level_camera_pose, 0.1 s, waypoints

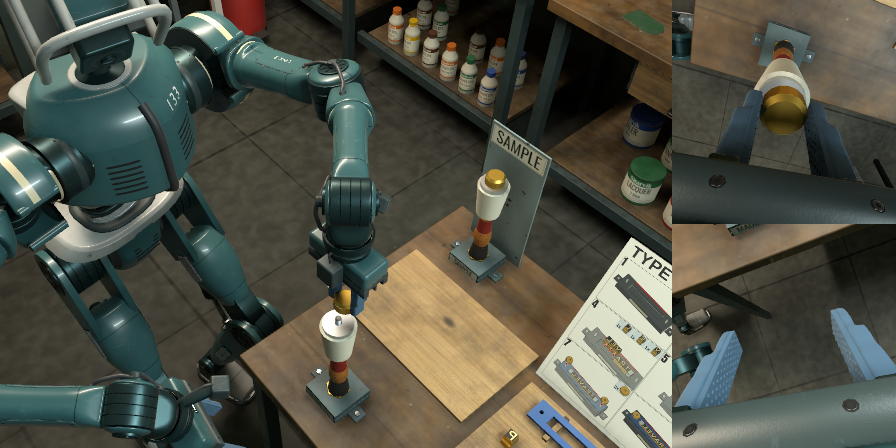R -163 1010 475, 43 86 27, 54 0 -84, 72. L 14 893 628, -1 100 0, 69 1 -72, 35. Base. Camera 1168, 0 76 65, 100 0 0
R459752369543586527554500416072 L503723407499600500569501428035 B500500500

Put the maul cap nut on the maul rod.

R459752369543586527553500415072 L497725399498600499581501442000 B499501500
